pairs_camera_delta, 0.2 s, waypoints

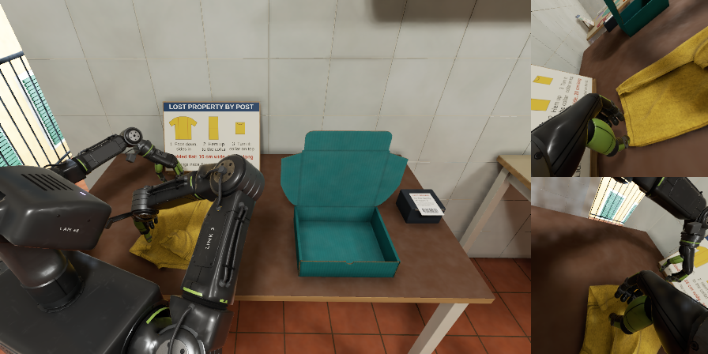R -378 181 922, 1 81 58, -59 -47 66, 29, tips 15 25 125, 21 68 125, 4 69 126, -12 69 122, -28 71 109. L -377 15 1163, 1 80 60, -100 7 -7, 27, tips 14 -26 125, 21 -68 125, 4 -68 125, -13 -69 122, -28 -70 109. Base. Camera 1572, -1 -80 -60

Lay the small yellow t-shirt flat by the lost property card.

R: position x=-9 y=+6 z=+6 rotation rx=-0.1 ry=+6.7 rz=+4.3 grip=+1 thumb thumb_x=+0 thumb_y=+1 thumb_z=+0 index index_x=+0 index_y=+1 index_z=+0 middle middle_x=+0 middle_y=+0 middle_z=+0 ring ring_x=+0 ring_y=+0 ring_z=+0 little little_x=+0 little_y=+0 little_z=+0 | L: position x=-4 y=+5 z=+4 rotation rx=+0.0 ry=-0.9 rz=-1.2 grip=-1 thumb thumb_x=+0 thumb_y=-1 thumb_z=+0 index index_x=+0 index_y=+0 index_z=+0 middle middle_x=+0 middle_y=+0 middle_z=+0 ring ring_x=+0 ring_y=+0 ring_z=+0 little little_x=+0 little_y=+1 little_z=+0 | base forward=+0 left=+0 turn_left=+0.0
